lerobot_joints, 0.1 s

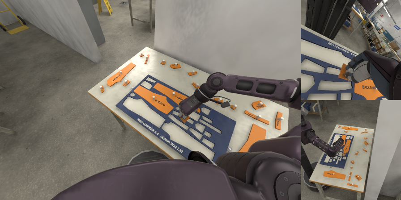R joints 95 77 -117 126 116 -58 -78, 298 -202 879, 1 0 -100, -36 93 0, 6, tips 13 29 104, 20 47 105, 6 49 105, -9 34 52, -17 33 47. Torso joints 639. Base. Camera 118 -13 1346, 53 -7 -85, -14 -99 0
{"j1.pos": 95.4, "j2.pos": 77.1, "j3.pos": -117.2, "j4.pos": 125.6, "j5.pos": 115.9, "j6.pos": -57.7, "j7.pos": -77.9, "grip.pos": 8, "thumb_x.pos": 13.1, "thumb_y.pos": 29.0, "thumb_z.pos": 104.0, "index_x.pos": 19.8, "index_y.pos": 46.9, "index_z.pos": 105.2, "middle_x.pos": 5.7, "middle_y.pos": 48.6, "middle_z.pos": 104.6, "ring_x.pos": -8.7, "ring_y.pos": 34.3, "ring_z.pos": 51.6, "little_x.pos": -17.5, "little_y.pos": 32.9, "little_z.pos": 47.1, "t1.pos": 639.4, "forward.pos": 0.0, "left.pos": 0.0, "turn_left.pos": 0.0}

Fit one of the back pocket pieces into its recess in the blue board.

{"j1.pos": 94.1, "j2.pos": 85.4, "j3.pos": -120.1, "j4.pos": 122.1, "j5.pos": 116.3, "j6.pos": -65.7, "j7.pos": -94.6, "grip.pos": 0, "thumb_x.pos": 13.6, "thumb_y.pos": 32.3, "thumb_z.pos": 103.1, "index_x.pos": 19.9, "index_y.pos": 45.4, "index_z.pos": 104.9, "middle_x.pos": 5.5, "middle_y.pos": 47.6, "middle_z.pos": 104.4, "ring_x.pos": -8.9, "ring_y.pos": 34.6, "ring_z.pos": 51.3, "little_x.pos": -17.8, "little_y.pos": 32.7, "little_z.pos": 46.8, "t1.pos": 640.0, "forward.pos": 0.0, "left.pos": 0.2, "turn_left.pos": 0.0}
